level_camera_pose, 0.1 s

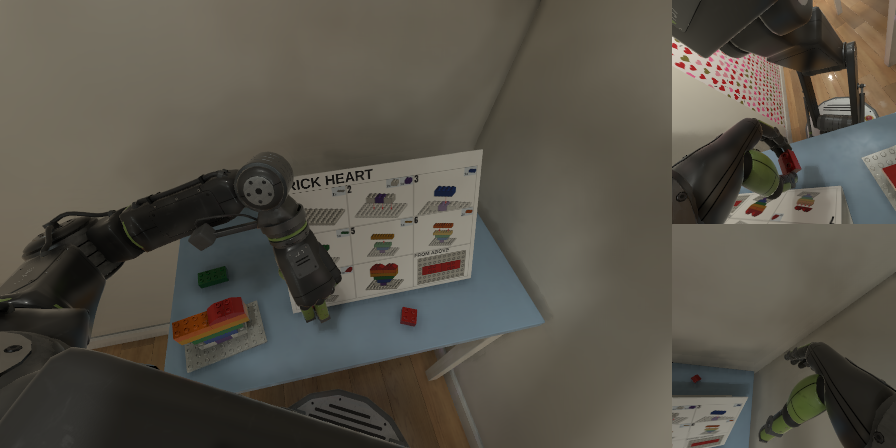R 248 102 441, 0 100 -1, 25 1 97, 96, tips 15 -12 123, 21 106 124, 4 106 125, -13 107 122, -28 104 102. L -50 485 201, 1 99 11, -51 -9 85, 27, tips 15 -25 124, 23 -67 126, 7 -67 125, -9 -41 58, -21 -41 53. Base. Camera 651, 0 80 59, 100 0 0
R562525360500600499525501597096t500500500i500500500m500500500r500500500l500500500 L488621300501599511449491585027t500500500i500500500m500500500r500500500l500500500 B500500500

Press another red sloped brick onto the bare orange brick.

L472620298500599511454491588012t501487497i499507498m500506498r499499499l500499499
